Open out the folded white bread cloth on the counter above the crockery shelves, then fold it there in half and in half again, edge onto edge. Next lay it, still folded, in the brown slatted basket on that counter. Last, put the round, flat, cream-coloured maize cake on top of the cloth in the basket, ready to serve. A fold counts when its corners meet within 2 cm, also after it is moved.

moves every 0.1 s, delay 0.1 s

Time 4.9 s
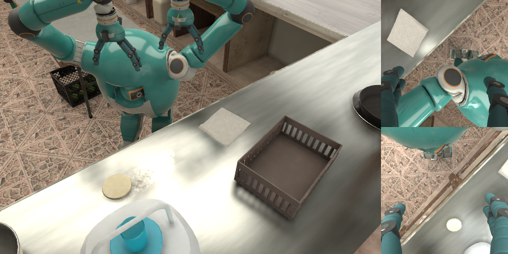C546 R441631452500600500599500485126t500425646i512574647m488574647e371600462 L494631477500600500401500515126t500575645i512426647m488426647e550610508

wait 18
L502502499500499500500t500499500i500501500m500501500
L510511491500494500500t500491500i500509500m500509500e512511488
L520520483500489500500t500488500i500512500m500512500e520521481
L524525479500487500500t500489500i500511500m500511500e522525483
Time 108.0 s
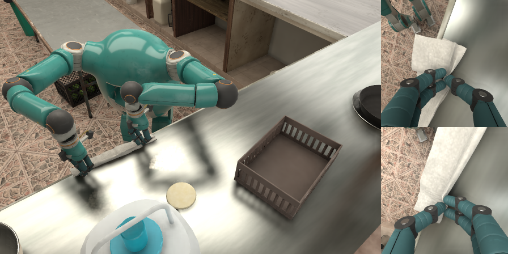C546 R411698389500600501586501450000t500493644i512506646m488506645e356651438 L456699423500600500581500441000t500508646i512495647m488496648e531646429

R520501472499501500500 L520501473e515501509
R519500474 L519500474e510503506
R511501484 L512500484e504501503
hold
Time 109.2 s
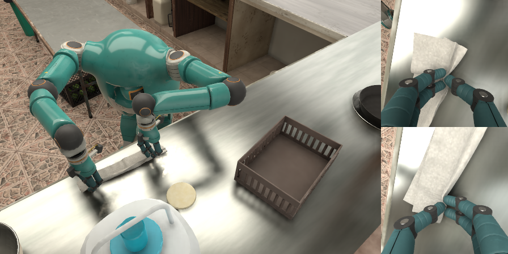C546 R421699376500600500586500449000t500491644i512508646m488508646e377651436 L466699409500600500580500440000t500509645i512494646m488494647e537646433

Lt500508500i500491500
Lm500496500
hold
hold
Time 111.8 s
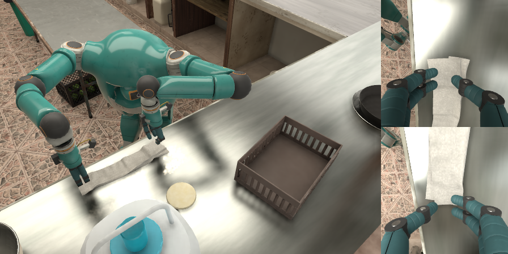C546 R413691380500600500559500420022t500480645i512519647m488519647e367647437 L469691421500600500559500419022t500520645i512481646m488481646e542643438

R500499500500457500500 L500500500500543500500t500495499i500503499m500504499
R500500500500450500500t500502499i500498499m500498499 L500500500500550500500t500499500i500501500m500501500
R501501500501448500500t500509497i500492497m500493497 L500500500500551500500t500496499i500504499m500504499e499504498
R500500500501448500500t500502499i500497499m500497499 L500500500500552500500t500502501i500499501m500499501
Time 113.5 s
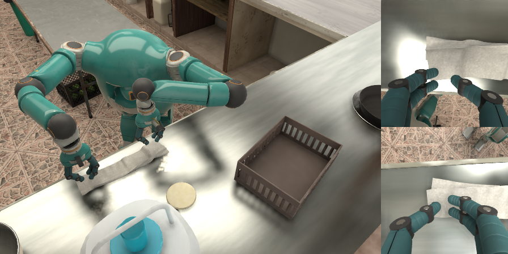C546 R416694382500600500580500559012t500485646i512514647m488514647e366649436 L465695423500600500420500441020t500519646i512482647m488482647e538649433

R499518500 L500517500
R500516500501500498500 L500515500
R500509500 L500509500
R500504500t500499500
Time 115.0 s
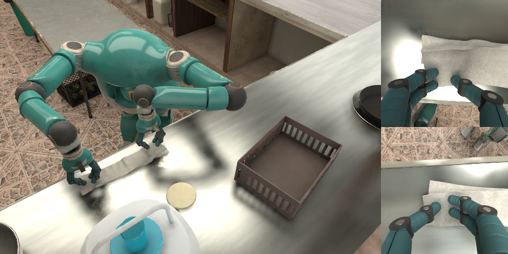C546 R416701382502600501580497559011t500486645i512513647m488514647e365653436 L465701423500600500420500441019t500518645i512483647m488483646e539652433

Rt500505500i500494500m500494500 Lt500495500i500505500m500505500
Rt500504500i500495500m500495500 Li500505500m500505500
Rt500505500i500495500m500495500 Lt500496500i500505500m500504500
Rt500505500i500494500m500494500 Lt500495500i500505500m500504500
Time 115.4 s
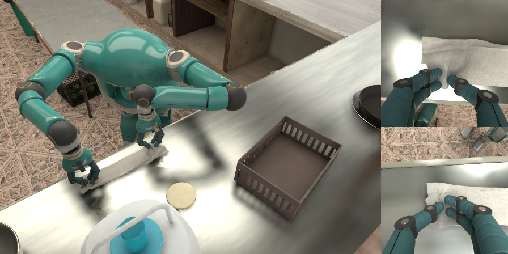C546 R416701382502600502580497559000t500491646i512508647m488509647e365653436 L465701423500600500420500441008t500513645i512488647m488488646e539652433

Rt500506500i500494500m500494500 Li500505500m500505500
Rt500502499i500497499m500497499 L501502500501500499500t500499500i500505500m500505500
Rt500507497i500493497m500494497 Lt500501500i500505500m500505500
Rt500511495i500490496m500491496 Li500505500m500505500
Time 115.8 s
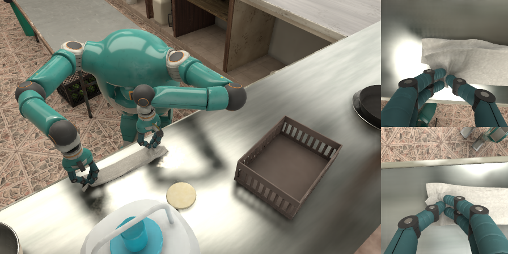C546 R416700382503600502580497559000t500493647i512506648m488506648e365653436 L464701423500600500420500441000t500511646i512495647m488494647e538652433

Rt500512495i500490496m500490496 Lm500505500
Lt500496499i500502499m500501499
Lt500491497i500504498m500503498
Lt500490496i500505497m500504497
hold
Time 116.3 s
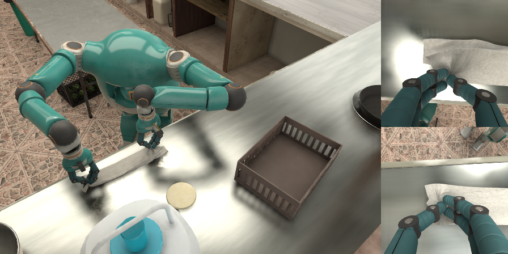C546 R416700382503600502580497559000t500495646i512505648m488505647e365653436 L465701423501600500420500441000t500512646i512498647m488498646e538652433

hold
hold
R498498499500500501500 L501497499
R498492499499500502500 L502491498500500500500
R500488499t500508496 L503488498
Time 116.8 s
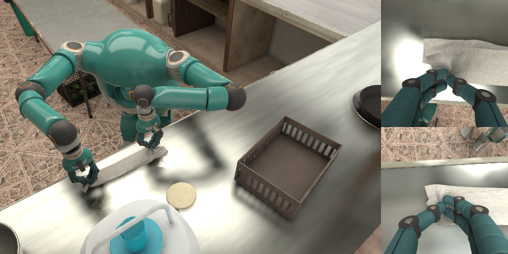C546 R416700382502600502580497559000t500496646i512503647m488505647e365653436 L465701423501600500420501441000t500511645i512498646m488498646e538652433

R500487500499500501500 L503488498
R500492500499500501500 L501492498
R500497500
hold
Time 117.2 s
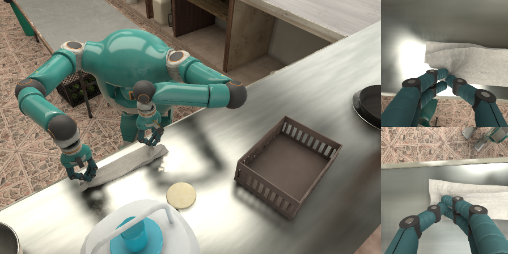C546 R416695382500600500580500559000t500497645i512503647m488504647e366650436 L465696422500600500420500441000t500511645i512498646m488498646e539650433

hold
hold
R500499501500501500500 L505494495500501501500
R500499503500502500500 L510488489500502501500
R500499505500503500500 L513490486500503500500
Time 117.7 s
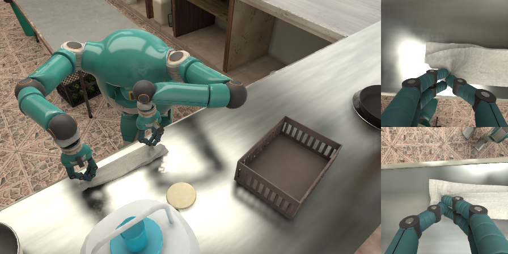C546 R416695382500600500581500559000t500497645i512503647m488504647e366650436 L466696421500600500419500441000t500511645i512498646m488498646e539650434

R499500506500505500500 L514496485500505500500
R499501507500507500500 L514500484500507500500
R499502508500507500500 L513504485500508500500
R499503508500506500500 L507509493500507500500
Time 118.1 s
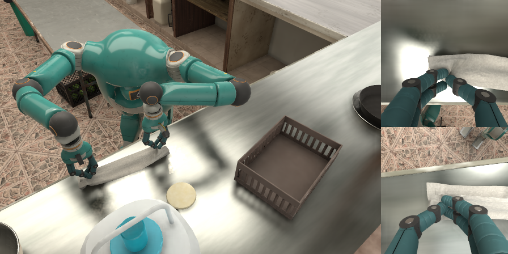C546 R416695385500600500585500553000t500497645i512503647m488504647e363650437 L472693414500600500415500447000t500511645i512498646m488498646e543649437

R498504506500505500500 L501513502500505499500
R499506504501504500500 L497512507500503499500
R500506503501503500500 L495509508500502500500
R500504502 L497505505
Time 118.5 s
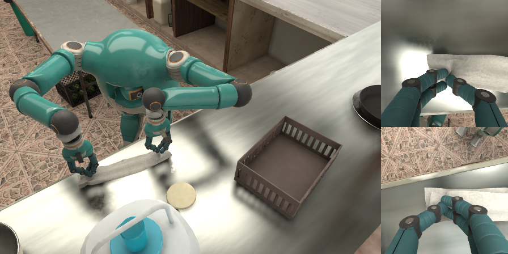C546 R415697388500600500589500546000t500497645i512502647m488504647e360651437 L473697414500600500411500454000t500510645i512498646m488498646e544651437

L499502502500501500500
hold
hold
R499500500 L502500498
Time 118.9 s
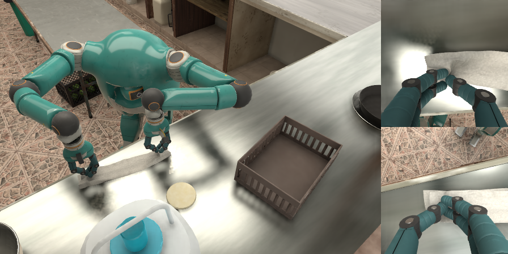C546 R415698388500600500590500544000t500497645i512502647m488504647e360652437 L473699415500600500410500456000t500510645i512498646m488498646e543652437

R498501500 L504501496
R498501500
L501500499
hold
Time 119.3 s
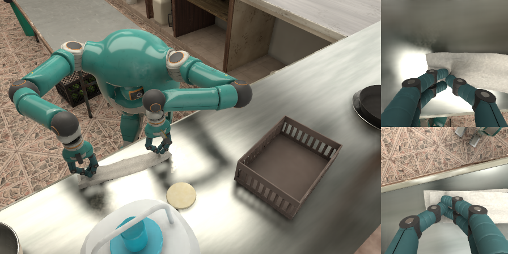C546 R414698388500600501590500545000t500497645i512502647m488504647e359652437 L474699414500600500410500456000t500510645i512498646m488498646e544652437

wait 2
Rt500505497i500496498m500494497 Lt500493497i500503498m500503499
Rt500497499i500504499m500502498 Lt500500499i500495500m500494500
Rt500488500i500512500m500511499 Lt500508500i500485500m500485501
Rt500485501i500515500m500514500 Lt500512501i500483501m500483501
Rt500487501 Lt500510501
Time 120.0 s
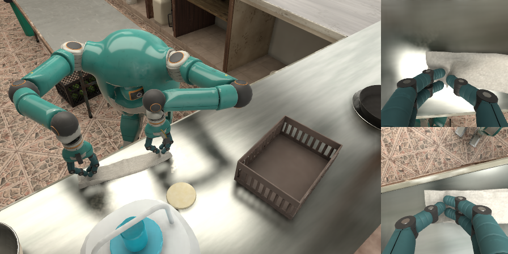C546 R414698388500600500590500545002t500490645i512509646m488509646e359652437 L474699414500600500410500456008t500514645i512490646m488489646e544652437

Li500493500
Rt500498500
hold
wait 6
R500495500 L500496500
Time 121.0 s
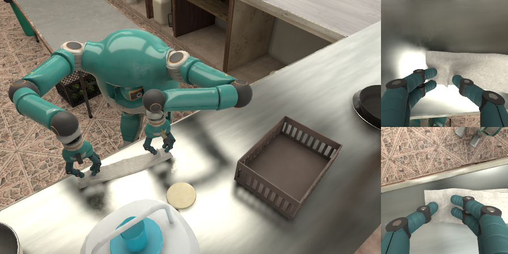C546 R414698388500600500590500545021t500481646i512518646m488518647e359652437 L474699414500600500410500456025t500521646i512480646m488479647e544652437

R500488500e502490501 L500488500e500492502
R500483500 L500483500
R500481501 L500481500
R500486500 L500486500
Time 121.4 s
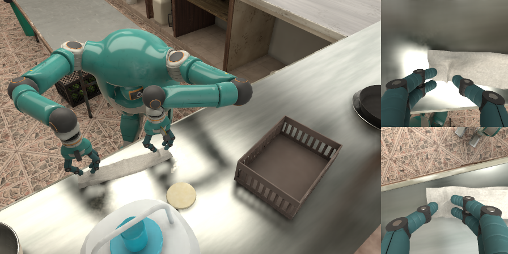C546 R414693388500600500589500545021t500481646i512518646m488518647e360649438 L474694414500600500410500456025t500521646i512480646m488479647e544649438

R500493500
R500499500 L500499500
hold
hold
R482489500 L482498491500501500500
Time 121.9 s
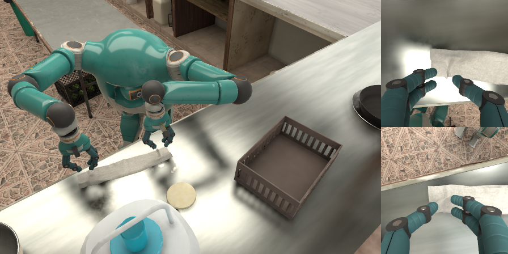C546 R414690388500600501589500545021t500481646i512518646m488518647e360647438 L474691414500600500410500456025t500521646i512480646m488479647e543648437

R464477500 L463495481
R454475501e470482513 L455495478500501500500e457499472
R454480505e468481515 L457496479500502500500e460491479
R455481507500499500500e468486517 L459497480e461489484
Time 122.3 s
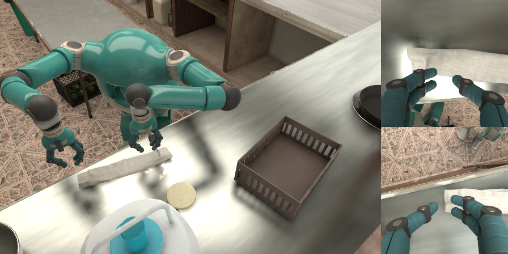C546 R401682388500600500589500545021t500481646i512518646m488518647e352643441 L461689407500600501410501457025t500521646i512480646m488479647e531649429

R454483508500498501500e470486518 L460498480
R451484508500497501500e470485521 L460499480
R450485508500496500500e471491520 L460500480499500501500
R449488508500496500500e472498519 L461501480
